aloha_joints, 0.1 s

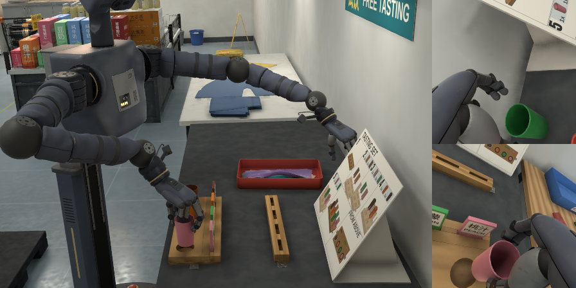R joints 85 72 -114 131 31 -57 80, 443 -269 114, 0 1 -100, 100 1 0, 45, tips 15 14 124, 24 74 125, 6 73 125, -10 43 56, -22 41 51. L joints 80 34 -101 43 112 -31 -32, 757 319 110, 15 6 -99, -88 47 -10, 73, tips 15 -3 125, 24 -90 126, 6 -91 126, -10 -40 66, -22 -39 60. Torso joints 739. Base. Camera 1020 -1343 785, -38 86 -35, 92 39 -4
[1.390, 0.599, -1.756, 0.753, 1.952, -0.537, -0.560, 0.76, 0.015, -0.003, 0.125, 0.024, -0.090, 0.126, 0.006, -0.091, 0.126, -0.010, -0.040, 0.066, -0.022, -0.039, 0.060, 1.492, 1.256, -1.986, 2.279, 0.538, -0.998, 1.400, 0.46, 0.015, 0.014, 0.124, 0.024, 0.074, 0.125, 0.006, 0.073, 0.125, -0.010, 0.043, 0.056, -0.022, 0.041, 0.051, 0.739, 0.000, 0.000, 0.000]

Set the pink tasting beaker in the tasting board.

[1.391, 0.600, -1.757, 0.754, 1.951, -0.537, -0.558, 0.76, 0.015, -0.003, 0.125, 0.024, -0.090, 0.126, 0.006, -0.091, 0.126, -0.010, -0.040, 0.066, -0.021, -0.039, 0.060, 1.499, 1.226, -2.032, 2.307, 0.484, -1.031, 1.478, 0.31, 0.016, 0.026, 0.123, 0.023, 0.069, 0.125, 0.006, 0.067, 0.123, -0.010, 0.043, 0.056, -0.022, 0.041, 0.051, 0.739, 0.000, 0.000, 0.000]
